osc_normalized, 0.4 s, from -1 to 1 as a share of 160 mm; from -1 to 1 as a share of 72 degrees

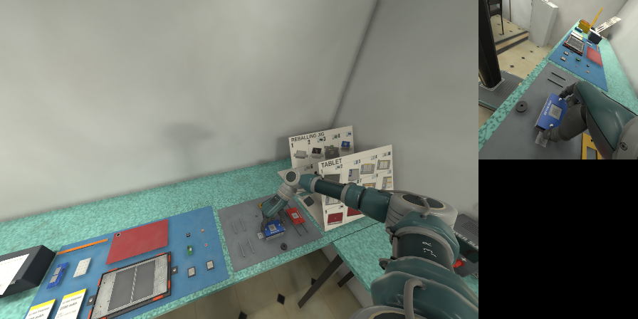R 422 -295 37, -21 2 -98, 5 100 1, 51, tips 17 2 125, 15 91 127, 6 45 63, -10 43 56, -22 42 51. Base. Camera 134 -38 652, 75 -29 -60, -37 -93 0

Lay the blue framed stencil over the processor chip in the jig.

[0.000, 0.001, -0.020, 0.000, 0.000, -0.003, 0.26, -0.018, -0.001, 0.000, 0.000, 0.000, 0.000, 0.000, 0.000, 0.000, 0.000, 0.000, 0.000, 0.000, 0.000, 0.000, 0.000, 0.000, 0.000]
